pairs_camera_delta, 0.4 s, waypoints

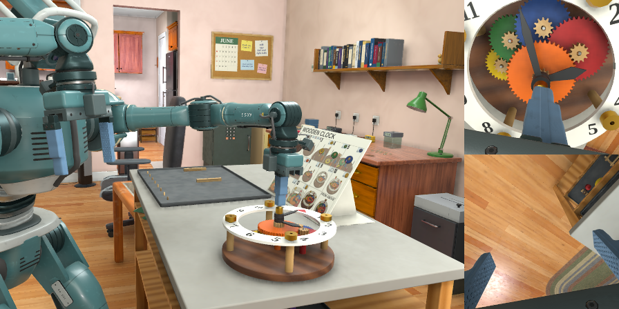R -253 12 703, 9 99 13, 36 -16 92, 110. L 117 111 984, -3 98 18, 40 17 -90, 0. Base. Camera 424, 3 -98 -17

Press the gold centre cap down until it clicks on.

R: position x=+0 y=+0 z=+0 | L: position x=-1 y=+9 z=+2 | base forward=+0 left=+0 turn_left=+0.0
